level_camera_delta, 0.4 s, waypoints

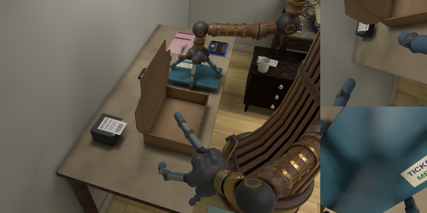R 196 932 1203, 0 100 0, 32 0 95, 195, tips 0 -108 179, 146 0 157, 0 110 179, -146 0 157. L 60 678 448, -48 53 70, 87 14 48, 115, tips 0 68 179, 140 0 163, 0 -67 179, -146 0 157. Base. Camera 1776, -1 71 71, 100 1 0

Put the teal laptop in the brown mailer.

R500500500500500500495t500502501i500500500m500494500r500500500 L500500500500500500501t500499500i506500494m500500500r500500500 B500500500
